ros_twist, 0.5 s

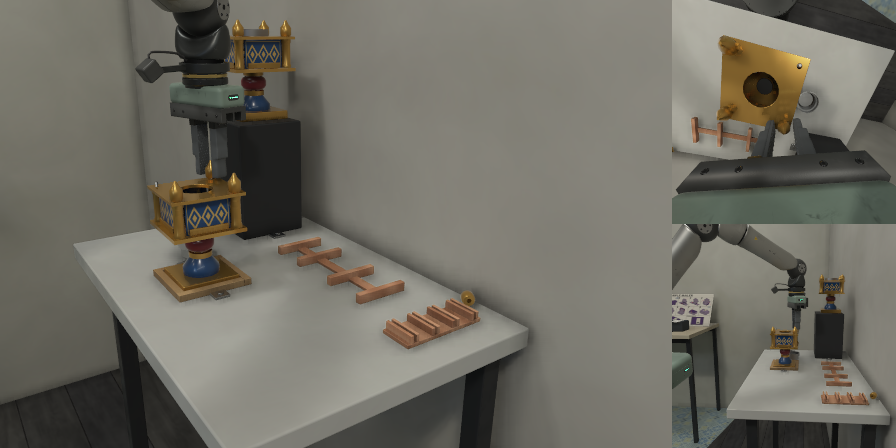R 564 213 156, 0 0 -100, -30 96 0, 25. Base. Camera 230 -583 357, 55 77 -32, 82 -57 1

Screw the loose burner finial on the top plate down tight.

twist: {linear: {x: 0.000, y: 0.000, z: 0.001}, angular: {x: 0.01, y: 0.00, z: 0.00}}
gripper: {position: 0.000}
cmd_vel: {linear: {x: 0.000, y: 0.000}, angular: {z: 0.000}}
